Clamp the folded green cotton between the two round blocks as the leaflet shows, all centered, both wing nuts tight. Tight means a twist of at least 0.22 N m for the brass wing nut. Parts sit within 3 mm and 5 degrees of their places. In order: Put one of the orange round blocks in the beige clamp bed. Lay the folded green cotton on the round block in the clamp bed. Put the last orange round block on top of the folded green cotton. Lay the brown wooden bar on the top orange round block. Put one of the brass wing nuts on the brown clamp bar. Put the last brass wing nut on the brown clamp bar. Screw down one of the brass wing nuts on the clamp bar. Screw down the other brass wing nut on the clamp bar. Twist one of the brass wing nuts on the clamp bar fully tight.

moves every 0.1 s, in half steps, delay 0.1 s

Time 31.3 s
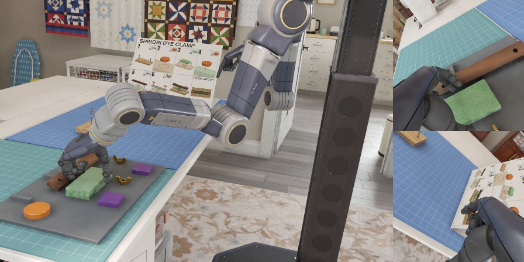C519 R540565624500600500404500528072t515488623i515605624m506543575r491540566l479539560e580575577 L443597443504598520598500478070t515495625i524408626m506411625r490460566l478461559e524570468

Lt500497500i500501500m500502500r500500499
Lt500502500i500501499m500499500r500500501l500500501
Lm500498501
Li500501500m500498500
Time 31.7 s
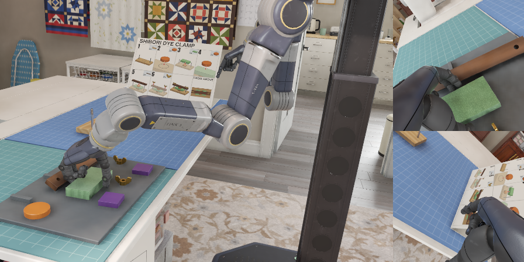C519 R540565624500600500404500528072t515488623i515605624m506543575r491540566l479539560e580575577 L443598443504598520598500478067t515494625i523411625m506412625r490460566l479461560e524570468

hold
hold
hold
Lt500496500i500504500m500505500
Lt500489500i500511500m500512500
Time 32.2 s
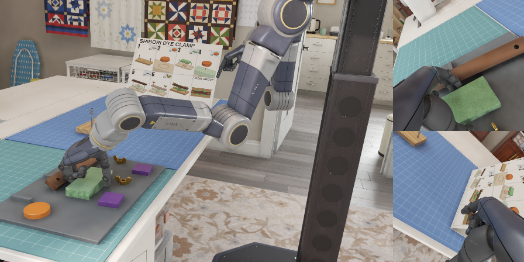C519 R540565624500600500404500528072t515488623i515605624m506543575r491540566l479539560e580575577 L443598443504598520598500478067t515494625i523412626m506412625r490460566l478461560e524570468

Lt500489500i500511500m500512500
Lt500490500i500510500m500505500
Lt500497500i500499500m500500499r500500499
Lt501491499i500501499m500503499r500500497l501500498
Lt501485498i500504499m500506498
